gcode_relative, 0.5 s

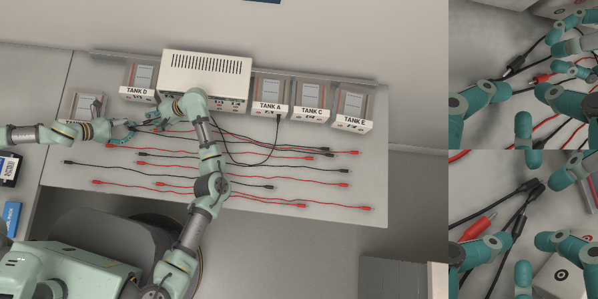R 590 40 52, -17 67 -72, 76 56 34, 25, tips 0 -21 147, 18 10 146, -18 10 147. L 528 110 56, 50 -59 -64, 40 -49 77, 26, tips 0 21 147, 18 -11 147, -18 -11 146. Base. Camera 256 -332 1242, 24 7 -97, 29 -96 0

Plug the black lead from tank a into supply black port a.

T1 G91 G1 X0.5 Y0.6 Z-0.7 A0.0 B0.0 C0.0 S25.0
T2 G91 G1 X0.0 Y0.0 Z0.0 A0.0 B0.0 C0.0 S26.3
